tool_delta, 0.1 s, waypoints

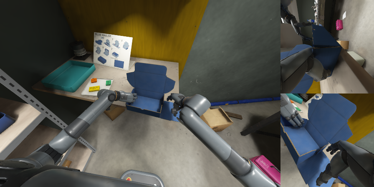R 198 519 366, -2 99 11, -13 -11 99, 91, tips 17 -7 124, 29 100 124, 6 101 124, -17 101 121. L -63 583 485, 23 68 69, -96 6 26, 4, tips 13 -37 122, 24 -56 123, 6 -58 123, -14 -58 121. Base. Head 8 48. Camera 1458, 0 74 67, 100 0 0

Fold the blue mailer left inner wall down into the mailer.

R500504502500500500501t500500500i500500500m500500500r500500500 L500501505500500500496t506477490i499509496m500505498r500505498 B500500500 E502500
